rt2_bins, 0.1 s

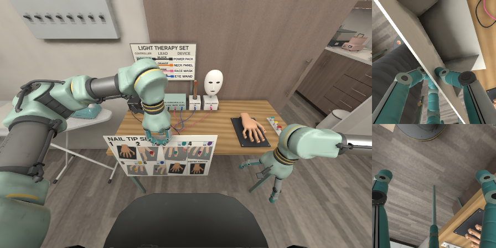R 311 -310 983, 0 0 -100, 100 0 0, 142, tips 0 -83 147, 71 41 146, -71 41 147. L 393 92 1111, -2 0 -100, 100 3 -2, 0, tips 0 9 146, 5 -4 145, -5 -4 145. Base. Head 0 45. Camera 108 -2 1487, 70 0 -71, 0 -100 0

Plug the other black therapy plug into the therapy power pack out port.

0 128 128 128 128 128 128 0 128 128 128 128 128 128 128 128 128 130 118 126 128 128 126 202 128 128 128 128 128 128 128 128 128 128 128 128 128 128
